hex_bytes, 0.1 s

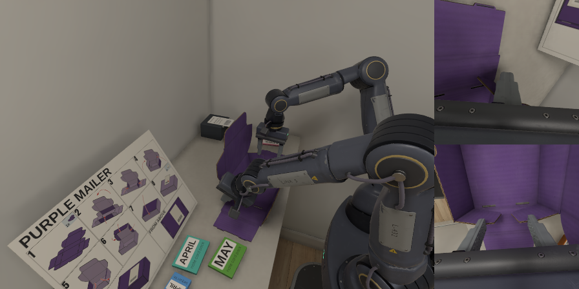R 205 549 779, 0 100 1, -89 -1 46, 67. L 28 580 572, -34 82 46, -83 -50 26, 0. Base. Camera 628, 0 54 84, 100 0 0

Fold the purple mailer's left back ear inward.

8008008008008008005FF77979C7CF7D480F807FFF800800800
